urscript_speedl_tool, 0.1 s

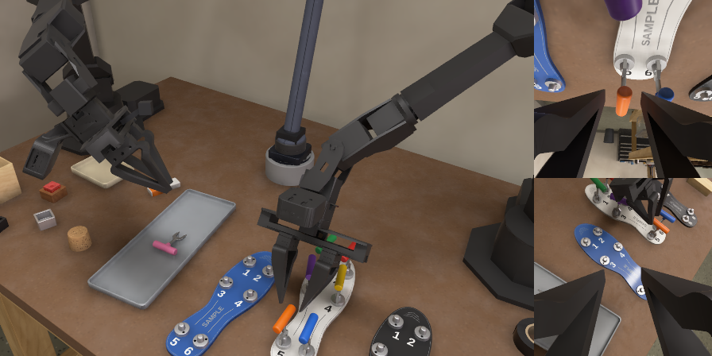R -134 367 532, 61 78 -13, 14 -27 -95, 28. L 40 494 448, -30 78 -55, 88 0 -48, 28. Camera 564, 1 56 83, 100 -1 0

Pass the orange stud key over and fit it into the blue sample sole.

speedl(in_tool([0.000, 0.000, 0.000, 0.00, 0.00, 0.00]), a=5) # right
rq_move(147) # right
speedl(in_tool([-0.007, 0.003, 0.049, 0.01, 0.00, 0.04]), a=5) # left
rq_move(148) # left
